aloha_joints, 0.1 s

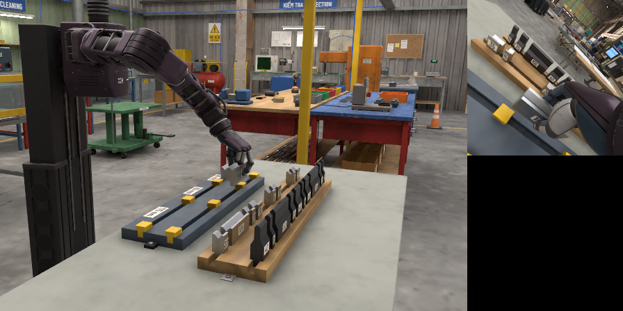R joints 91 43 -124 108 36 -62 107, 518 -185 91, 0 0 -100, 95 -30 -1, 20, tips 13 22 104, 21 54 106, 6 55 106, -8 36 47, -18 35 42. Torso joints 776. Base. Camera 626 -1378 404, -10 97 -22, 99 11 2
[1.587, 0.758, -2.172, 1.884, 0.636, -1.078, 1.866, 0.25, 0.013, 0.022, 0.104, 0.021, 0.054, 0.106, 0.006, 0.055, 0.106, -0.008, 0.036, 0.047, -0.018, 0.035, 0.042, 0.776, 0.000, 0.000, 0.000]

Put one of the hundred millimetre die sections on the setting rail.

[1.586, 0.870, -2.188, 2.042, 0.567, -1.148, 1.896, 0.06, 0.017, 0.053, 0.091, 0.018, 0.037, 0.099, 0.005, 0.038, 0.098, -0.008, 0.035, 0.047, -0.018, 0.035, 0.042, 0.776, 0.000, 0.000, 0.001]
